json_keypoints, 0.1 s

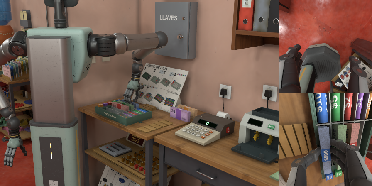R 460 -298 871, -19 15 -97, -74 63 24, 18, tips 0 -19 144, 23 17 146, 0 17 146, -23 17 146. L 134 371 574, 0 0 -100, 97 -25 0, 126, tips 0 76 145, 23 -74 147, 0 -74 147, -23 -74 147. Base. Camera -1645 -671 1518, 95 14 -26, 15 -99 0
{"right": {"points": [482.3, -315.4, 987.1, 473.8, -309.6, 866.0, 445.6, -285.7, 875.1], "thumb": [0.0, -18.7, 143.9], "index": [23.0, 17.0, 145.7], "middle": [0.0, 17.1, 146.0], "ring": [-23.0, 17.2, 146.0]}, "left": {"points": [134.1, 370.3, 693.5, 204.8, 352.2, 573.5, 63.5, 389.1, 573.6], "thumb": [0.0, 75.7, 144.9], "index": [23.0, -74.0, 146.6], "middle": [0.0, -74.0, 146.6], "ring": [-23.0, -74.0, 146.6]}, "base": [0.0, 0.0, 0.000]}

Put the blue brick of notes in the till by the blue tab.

{"right": {"points": [482.3, -316.3, 985.6, 469.1, -306.4, 866.0, 450.4, -290.6, 872.1], "thumb": [0.0, -19.7, 143.9], "index": [23.0, 17.1, 146.7], "middle": [0.0, 18.2, 146.0], "ring": [-23.0, 18.2, 146.1]}, "left": {"points": [134.0, 370.4, 693.6, 204.7, 352.3, 573.5, 63.4, 389.2, 573.7]}, "base": [-0.1, -0.1, 0.000]}
